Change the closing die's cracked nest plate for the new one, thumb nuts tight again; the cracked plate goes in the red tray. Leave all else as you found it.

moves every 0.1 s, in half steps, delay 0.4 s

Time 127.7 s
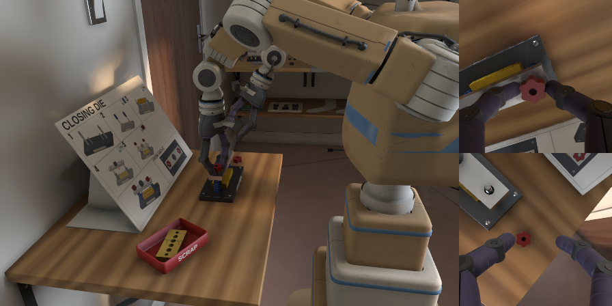C525 R501602510453588495453480586044t500470646i500530646e545508555 L487607460500600500437500422025t500519646i500477646e512514414

L503500499500618500500e499506502
L503500499500616500500
L503500499500614500500e502502505
L503498497502616501500e498506504
L503500497502616501500e498504499
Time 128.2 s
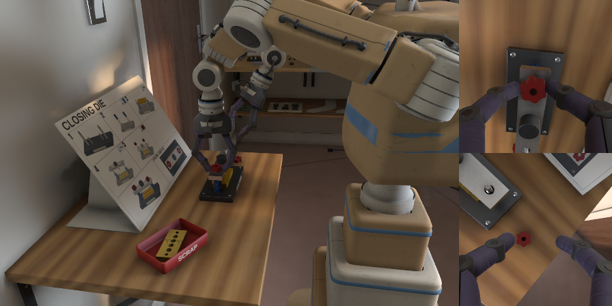C525 R501602510453588495453480586044t500470646i500530646e545508555 L486607460500600500404500526025t500519646i500478646e512514415

L503500497500614500500e499506502
L505498498500616500500e498508504
L505500498500618500500
L505500498500618500500e502498501
L505498498500618500500e500502500
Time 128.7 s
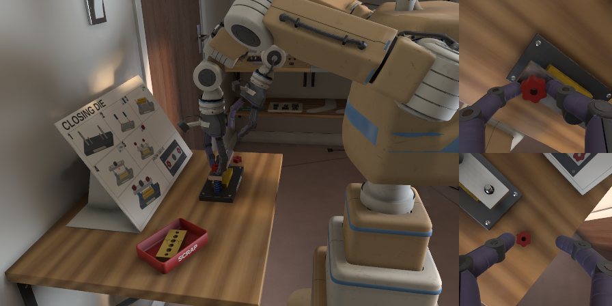C525 R501602510453588495453480586044t500470646i500530646e545508555 L487608461500600500474500597025t500519646i500478646e512514415

L504500495501616498500
L504500495501610498500
L504498495500572500500
L503498497
hold
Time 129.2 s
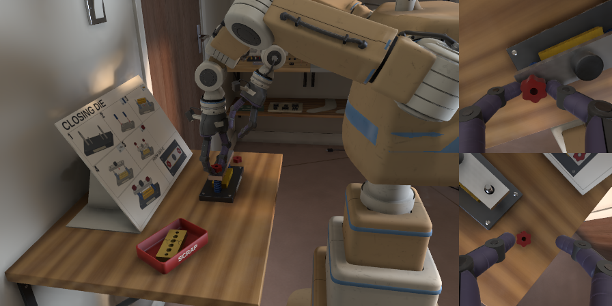C525 R501602510453588495453480586044t500470646i500530646e545508555 L487608461500600500571500571025t500519646i500478646e513513415

hold
L503500497500498500500t500496499i500505499
L503500497500492500500t500499500i500501500
L503498497500472500500t500502500i500498500
L502498496500448500500t500505500i500496500
L502498496502418501500
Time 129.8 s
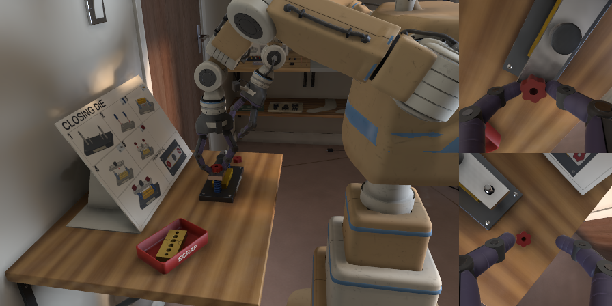C525 R501602510453588495453480586044t500470646i500530646e545508555 L487608460500600500593500536025t500519646i500478646e514511416

L501498498502394501500t500504500
L501496498500382500500t500503500i500501500
L500496496498380499500i500501500
L502496496499380502500
L502496496499380502500
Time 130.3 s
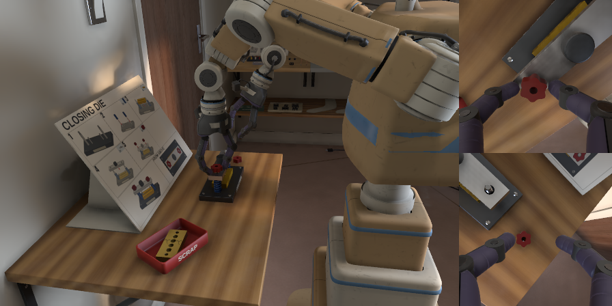C525 R501602510453588495453480586044t500470646i500530646e545508555 L487608460500600500568500574034t500524646i500473647e512514414

L502496496500380500500
L503498497500380500500e500506504
L503498499498380499500
L503496499500380500500e503500508
L503498497500378500500e502500505
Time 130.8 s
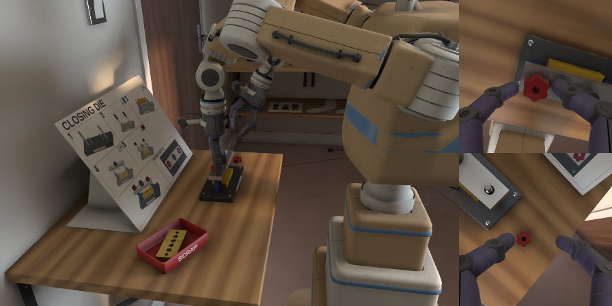C525 R501602510453588495453480586044t500470646i500530646e545508555 L487607460500600500476500597035t500526646i500474647e509519413

L502498496500378500500e501500503
L503498497500378500500e502500505
L503498497500380500500
L503498499500382500500e500506504
L502498496500380500500e502500505
